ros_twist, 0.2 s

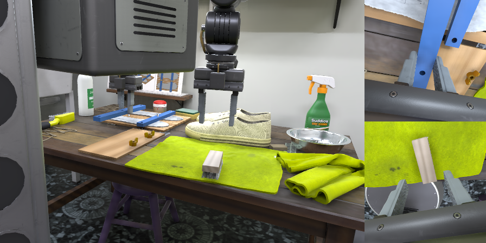R 367 -68 134, 0 0 -100, 43 -90 0, 60. L 451 369 80, -1 0 -100, 26 -97 0, 27. Base. Camera -210 -432 291, 75 61 -24, 64 -77 4

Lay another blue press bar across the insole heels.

right_twist: {linear: {x: 0.000, y: 0.000, z: 0.000}, angular: {x: 0.00, y: 0.00, z: 0.00}}
right_gripper: {position: 0.060}
left_twist: {linear: {x: 0.173, y: 0.123, z: 0.004}, angular: {x: 0.00, y: 0.00, z: 0.00}}
left_gripper: {position: 0.000}
cmd_vel: {linear: {x: 0.000, y: 0.000}, angular: {z: 0.00}}
